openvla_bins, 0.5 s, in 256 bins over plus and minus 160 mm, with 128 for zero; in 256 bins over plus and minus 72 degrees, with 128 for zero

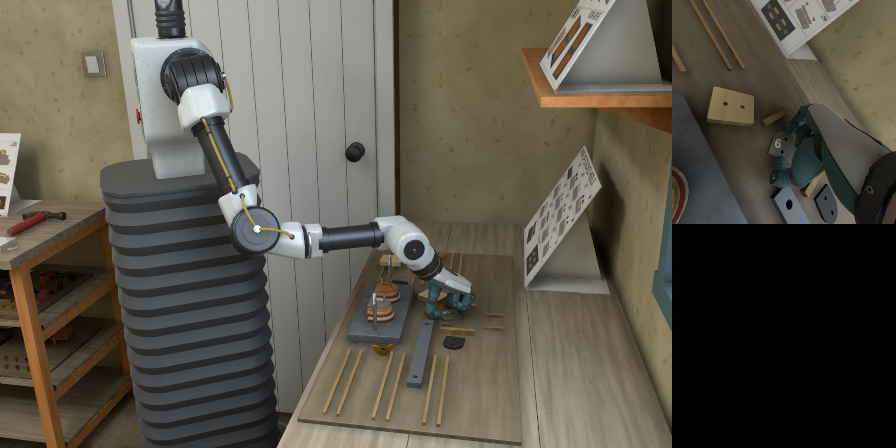R 250 205 1462, 4 94 33, 95 -14 28, 25, tips 16 19 107, 17 74 108, 6 45 63, -10 41 57, -22 41 51. Base. Camera 1486, -4 -95 -32

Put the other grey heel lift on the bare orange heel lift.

125 104 121 128 129 128 27 128 128 128 128 128 128 128 128 128 128 130 127 128 129 127 128 128 128
